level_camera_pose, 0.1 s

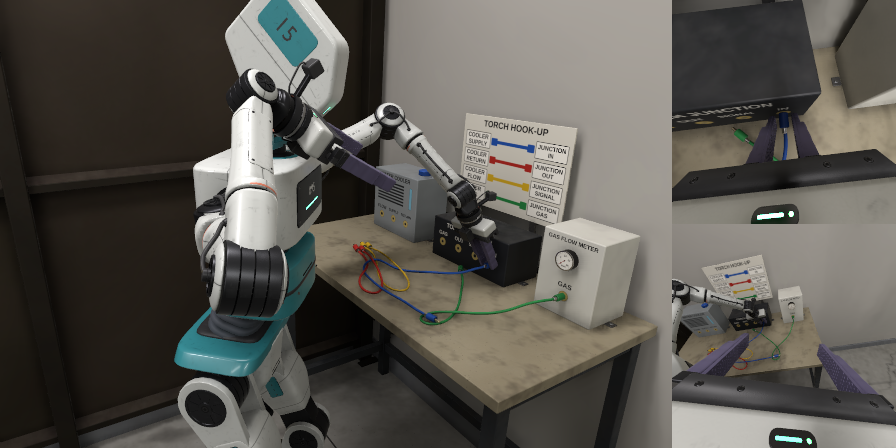R 63 185 873, 73 50 47, 37 29 -88, 128. L 463 580 1344, 44 87 21, 51 -5 -86, 28. Base. Camera 1470, 0 33 95, 100 -1 0
R516546468573550547537529412128 L616645586544587521551495414028 B500500500

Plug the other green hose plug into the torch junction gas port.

L615643585
